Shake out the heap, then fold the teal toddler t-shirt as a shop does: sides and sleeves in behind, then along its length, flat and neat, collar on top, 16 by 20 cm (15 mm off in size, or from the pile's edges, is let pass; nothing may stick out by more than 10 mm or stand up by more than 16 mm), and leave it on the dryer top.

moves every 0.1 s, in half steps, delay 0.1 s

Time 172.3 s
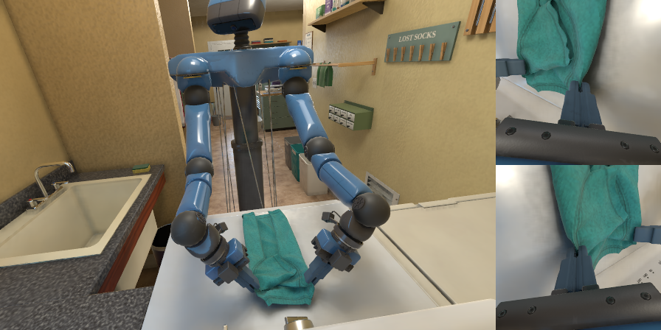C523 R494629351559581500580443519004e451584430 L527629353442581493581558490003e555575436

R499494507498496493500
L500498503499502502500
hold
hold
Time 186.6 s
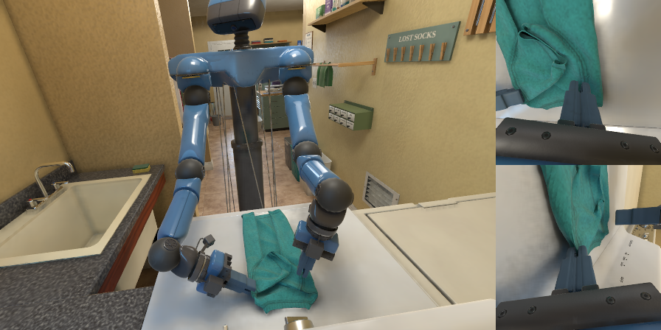C523 R493631351585553499553416510003e443585430 L525627357472596498592526471004e545579438

L512476494508488496500
L506486499504494498500
hold
hold
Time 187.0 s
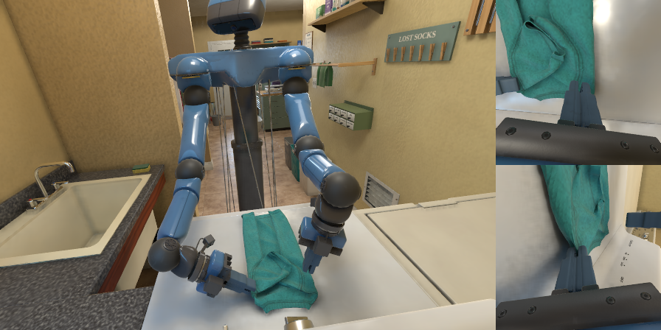C523 R493631351585553499553416510003e443585430 L527623356474597501594525479004e546573435

hold
L495500503498506496500
L491500508496514492500
L484500513494522488500
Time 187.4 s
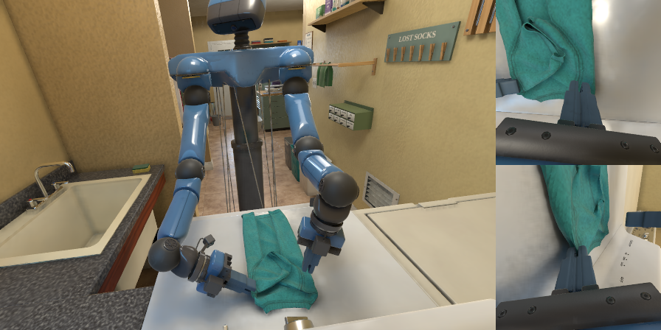C523 R493631351585553499553416510003e443585430 L527623356476597501594523476004e545573435

L482500516493528487500
L477502520493530487500
L477500520491530485500
L475502521491530485500
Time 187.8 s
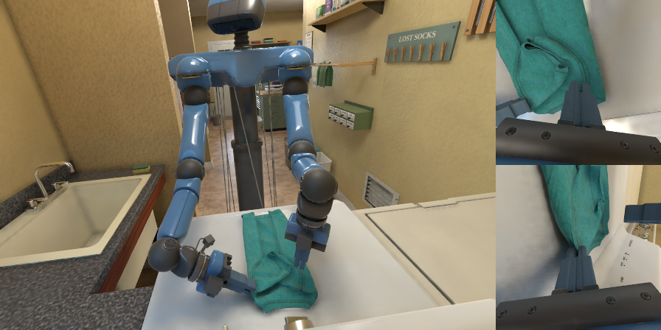C523 R493631351585553499553416510003e443585430 L522623360486599500589512456004e541578438

L476502524494528485500
L473502524494528485500
L470504527493530487500
L465512531491528485500
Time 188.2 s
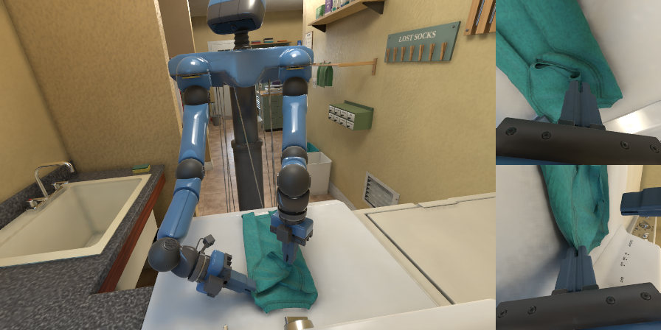C523 R493631351585553499553416510003e443585430 L517624365497600496577500437004e535584443

L464520532493528487500
L474530526494522488500
L487536513496516492500
L496534505498508496500
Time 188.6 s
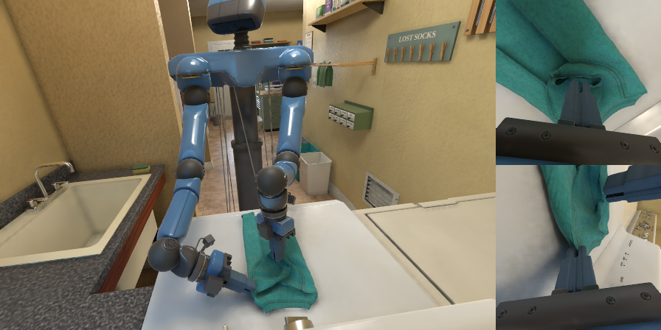C523 R493631351585553499553416510003e443585430 L510629371505599490564489424004e530592450

L500526500500502500511
L500514500500500500500
hold
L499500502
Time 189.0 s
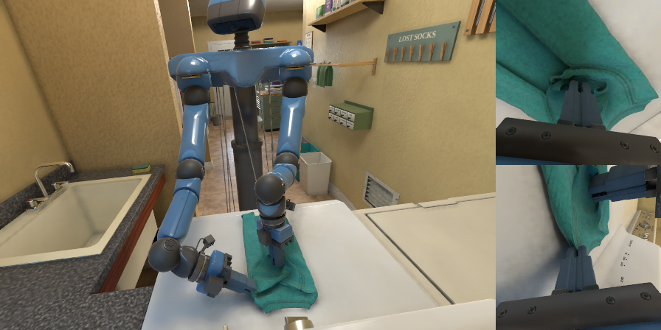C523 R493631351585553499553416510003e443585430 L510634371506599490562488422012e530593452

L500500500500500500511
hold
L500498500500500500511
hold
